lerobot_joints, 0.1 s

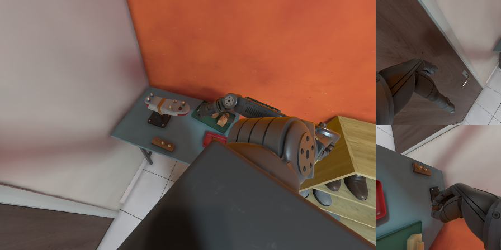R joints -42 48 29 103 88 -41 -87, 355 -481 929, 38 -27 -88, 63 78 3, 9, tips 12 28 104, 21 48 105, 5 50 105, -9 36 47, -18 35 43. L joints 16 147 -2 75 150 -81 -10, 366 434 1553, 0 0 -100, -100 0 0, 81, tips 13 10 103, 18 -89 104, 3 -89 105, -11 -90 102, -24 -88 86. Torso joints 863. Base. Head -50 54. Camera 98 -56 1524, 38 -44 -81, -76 -65 0
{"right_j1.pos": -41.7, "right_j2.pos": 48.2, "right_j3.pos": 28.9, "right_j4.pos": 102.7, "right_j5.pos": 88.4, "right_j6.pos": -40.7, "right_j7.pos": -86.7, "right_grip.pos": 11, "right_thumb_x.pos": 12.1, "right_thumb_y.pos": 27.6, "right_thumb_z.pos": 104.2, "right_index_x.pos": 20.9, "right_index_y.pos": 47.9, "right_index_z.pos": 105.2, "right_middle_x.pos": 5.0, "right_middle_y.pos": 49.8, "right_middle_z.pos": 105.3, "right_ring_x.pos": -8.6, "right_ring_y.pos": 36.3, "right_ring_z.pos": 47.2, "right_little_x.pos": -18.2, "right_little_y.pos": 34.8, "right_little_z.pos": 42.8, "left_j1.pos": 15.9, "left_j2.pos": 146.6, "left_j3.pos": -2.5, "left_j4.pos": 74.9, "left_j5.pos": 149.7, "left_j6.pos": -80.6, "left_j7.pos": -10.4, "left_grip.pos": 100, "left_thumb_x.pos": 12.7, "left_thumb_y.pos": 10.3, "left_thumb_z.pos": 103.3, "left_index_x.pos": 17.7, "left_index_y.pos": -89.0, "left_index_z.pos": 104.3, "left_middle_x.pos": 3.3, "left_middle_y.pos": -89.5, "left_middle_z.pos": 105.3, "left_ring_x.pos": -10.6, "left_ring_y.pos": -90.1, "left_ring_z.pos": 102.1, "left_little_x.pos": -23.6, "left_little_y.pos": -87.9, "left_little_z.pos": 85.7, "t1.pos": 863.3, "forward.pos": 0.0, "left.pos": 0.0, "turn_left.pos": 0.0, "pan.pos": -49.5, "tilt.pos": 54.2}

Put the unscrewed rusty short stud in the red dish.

{"right_j1.pos": -44.7, "right_j2.pos": 34.6, "right_j3.pos": 31.6, "right_j4.pos": 98.6, "right_j5.pos": 96.3, "right_j6.pos": -39.0, "right_j7.pos": -116.2, "right_grip.pos": 0, "right_thumb_x.pos": 13.8, "right_thumb_y.pos": 41.6, "right_thumb_z.pos": 100.1, "right_index_x.pos": 18.2, "right_index_y.pos": 39.9, "right_index_z.pos": 102.0, "right_middle_x.pos": 4.8, "right_middle_y.pos": 43.0, "right_middle_z.pos": 102.3, "right_ring_x.pos": -8.9, "right_ring_y.pos": 35.7, "right_ring_z.pos": 46.9, "right_little_x.pos": -17.8, "right_little_y.pos": 34.8, "right_little_z.pos": 42.8, "left_j1.pos": 16.0, "left_j2.pos": 146.6, "left_j3.pos": -2.5, "left_j4.pos": 75.0, "left_j5.pos": 149.7, "left_j6.pos": -80.5, "left_j7.pos": -10.4, "left_grip.pos": 100, "left_thumb_x.pos": 12.6, "left_thumb_y.pos": 10.3, "left_thumb_z.pos": 103.3, "left_index_x.pos": 17.8, "left_index_y.pos": -89.0, "left_index_z.pos": 104.3, "left_middle_x.pos": 3.3, "left_middle_y.pos": -89.5, "left_middle_z.pos": 105.3, "left_ring_x.pos": -10.6, "left_ring_y.pos": -90.1, "left_ring_z.pos": 102.1, "left_little_x.pos": -23.6, "left_little_y.pos": -87.9, "left_little_z.pos": 85.7, "t1.pos": 863.3, "forward.pos": 0.0, "left.pos": 0.0, "turn_left.pos": 0.0, "pan.pos": -49.5, "tilt.pos": 54.2}
